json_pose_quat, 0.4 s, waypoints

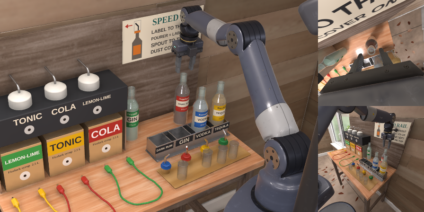R 624 -288 253, 8 -4 -100, -41 -91 0, 49. Base. Camera -289 1112 1125, 50 -68 -53, -79 -61 5
{"arm": {"position": [0.624, -0.288, 0.253], "rotation": [0.012, 0.976, -0.211, 0.046], "gripper": 0.049}, "base": [0.000, 0.000, 0.000]}

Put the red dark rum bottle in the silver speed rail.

{"arm": {"position": [0.625, -0.289, 0.220], "gripper": 0.044}}
